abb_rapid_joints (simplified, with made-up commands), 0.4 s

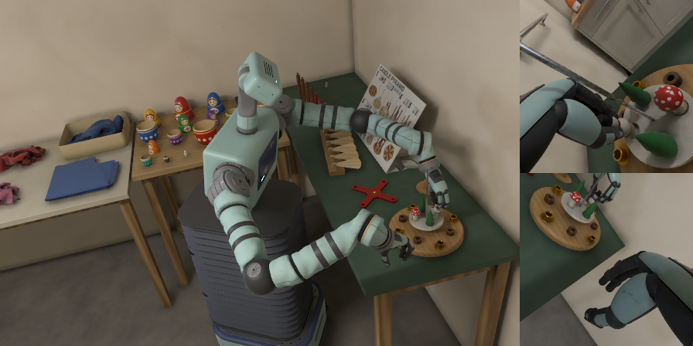R joints 56 66 -23 96 110 -88 15, 574 -274 942, -1 0 -100, 72 70 0, 35, tips 12 15 104, 18 63 106, 4 63 105. L joints 84 32 -52 67 89 -69 14, 669 13 907, 10 0 -100, -62 78 -6, 7, tips 13 -27 104, 18 -47 106, 3 -46 105. Torso joints 179. Base. Camera 674 -1178 1897, -37 74 -57, 93 34 -16
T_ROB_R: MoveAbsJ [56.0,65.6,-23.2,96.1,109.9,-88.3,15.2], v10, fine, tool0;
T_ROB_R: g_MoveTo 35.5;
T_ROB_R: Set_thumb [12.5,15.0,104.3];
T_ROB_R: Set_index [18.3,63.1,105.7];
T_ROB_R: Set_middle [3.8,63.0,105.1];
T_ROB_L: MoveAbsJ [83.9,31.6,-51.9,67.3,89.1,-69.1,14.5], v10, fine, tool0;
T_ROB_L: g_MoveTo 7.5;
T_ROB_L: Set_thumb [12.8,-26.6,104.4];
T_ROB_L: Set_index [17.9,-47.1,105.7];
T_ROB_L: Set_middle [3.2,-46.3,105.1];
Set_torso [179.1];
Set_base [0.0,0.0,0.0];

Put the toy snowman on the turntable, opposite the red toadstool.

T_ROB_R: g_MoveTo 35.1;
T_ROB_R: Set_thumb [12.5,15.1,104.3];
T_ROB_R: Set_index [18.2,63.1,105.6];
T_ROB_R: Set_middle [3.8,63.1,105.0];
T_ROB_L: MoveAbsJ [83.8,31.9,-51.8,67.4,89.2,-69.2,14.3], v10, fine, tool0;
T_ROB_L: g_MoveTo 0.0;
T_ROB_L: Set_thumb [15.2,-37.7,101.3];
T_ROB_L: Set_index [17.1,-38.4,102.8];
T_ROB_L: Set_middle [3.4,-44.9,104.1];
Set_base [0.0,-0.1,0.0];
